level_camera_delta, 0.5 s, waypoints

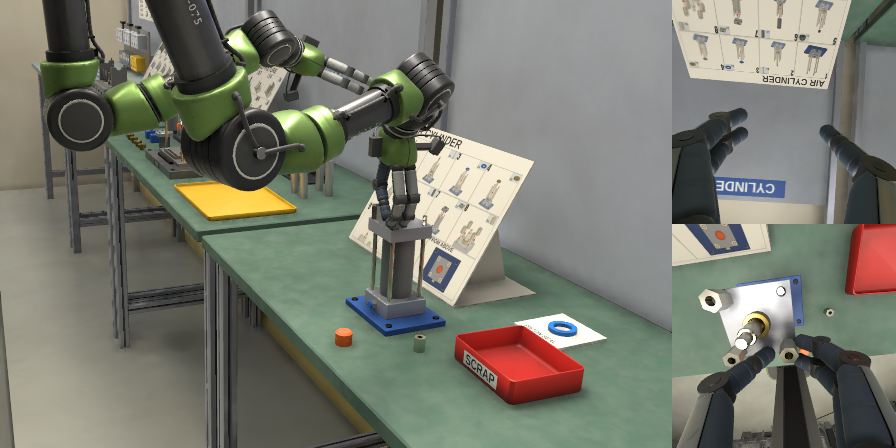R 107 373 1255, 0 100 0, 40 0 -91, 20, tips 0 -18 145, 12 20 148, -12 17 147. L 41 195 1550, 83 40 40, -43 -1 90, 80, tips 0 49 146, 12 -48 147, -12 -48 147. Base. Camera 569, 1 30 95, 100 -4 0

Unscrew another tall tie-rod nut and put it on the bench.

R504500495500500500498t500500500i500496499m500500501 L501501501500500500501t500500500i500500500m500500500 B500500500
